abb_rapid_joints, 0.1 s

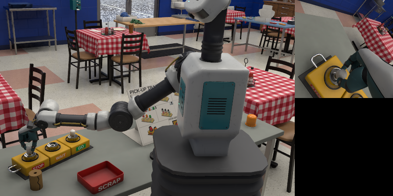R joints 45 5 46 -9 -55 22, 667 -323 100, 0 0 -100, 93 -37 0, 10, tips 14 29 124, 16 65 125, 6 45 69, -10 41 62, -21 41 56. Torso joints 450. Base. Camera 265 963 854, -8 -93 -37, -100 7 4
MoveAbsJ [44.7,5.4,45.9,-9.3,-55.5,22.0], vmax, fine, tool0;
g_MoveTo 10.3;
Set_thumb [14.4,29.4,124.3];
Set_index [15.7,64.5,124.7];
Set_middle [6.3,44.9,68.7];
Set_ring [-9.6,41.3,62.4];
Set_little [-21.0,40.6,56.0];
Set_torso [449.9];
Set_base [0.0,0.0,0.0];

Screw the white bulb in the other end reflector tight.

MoveAbsJ [44.7,5.4,45.9,-9.3,-55.6,22.0], vmax, fine, tool0;
g_MoveTo 15.6;
Set_thumb [15.4,24.4,123.3];
Set_index [15.7,69.5,124.7];
Set_middle [6.3,44.9,68.8];
Set_ring [-9.6,41.3,62.6];
Set_little [-20.6,40.6,56.0];
Set_base [-0.2,-0.1,0.0];
